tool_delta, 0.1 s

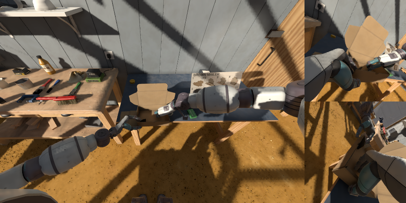R 95 688 461, 8 93 35, -99 11 -6, 59, tips 21 17 153, 28 97 154, 6 96 155. L -98 675 374, 88 47 9, 5 9 -99, 28, tips 22 -34 153, 30 -83 155, 6 -82 154. Base. Head 0 49. Camera 1517, 0 75 66, 100 0 0

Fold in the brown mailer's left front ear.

R505496515505501499499t500502500i502503501m500499500 L511500523500500500499t500500500i501500499m500500501 B500500500 E501500
